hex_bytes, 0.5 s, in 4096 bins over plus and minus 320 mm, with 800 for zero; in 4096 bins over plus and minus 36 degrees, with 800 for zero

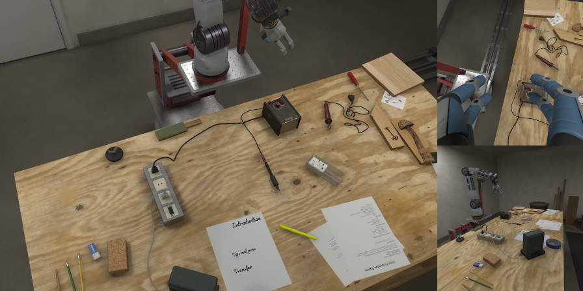R 272 1041 1247, 37 87 31, 61 3 -79, 77, tips 18 -50 147, 18 43 147, -18 43 147, -18 -43 147. Camera 1380, 3 81 59, 100 -4 0

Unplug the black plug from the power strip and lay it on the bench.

4A185974A81848C8ABA528008588008007B78018007B7800800849800
